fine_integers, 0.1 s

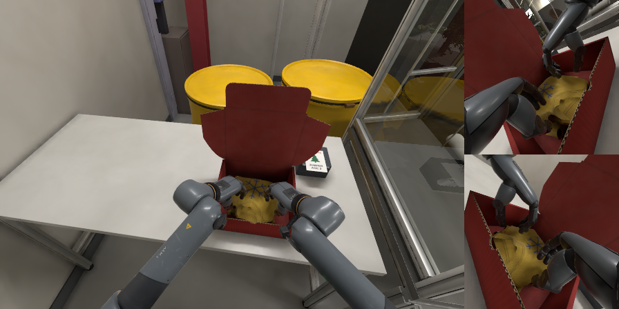R 498 -84 68, 19 11 -98, 84 49 22, 33, tips 17 22 124, 26 71 125, 6 72 125, -15 72 121. L 499 44 66, 17 -13 -98, -80 56 -21, 33, tips 17 -22 124, 26 -71 125, 6 -71 124, -15 -71 121. Base. Head 7 46. Camera 130 10 669, 69 8 -72, 12 -99 0
49787,-8429,6775,15063,26109,2914,3265,1674,2239,12381,2575,7142,12471,560,7167,12483,-1482,7198,12100,49896,4387,6614,-14035,26948,-2962,3256,1692,-2217,12362,2574,-7123,12453,560,-7124,12446,-1478,-7149,12096,0,0,0,1190,7999

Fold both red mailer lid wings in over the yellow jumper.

49178,-8418,7659,15075,26144,2731,3281,1690,2298,12383,2545,7119,12467,560,7177,12479,-1465,7209,12096,49267,4523,7397,-14082,27031,-2776,3267,1700,-2194,12363,2536,-7125,12443,560,-7129,12436,-1440,-7132,12090,0,0,4,1186,8000
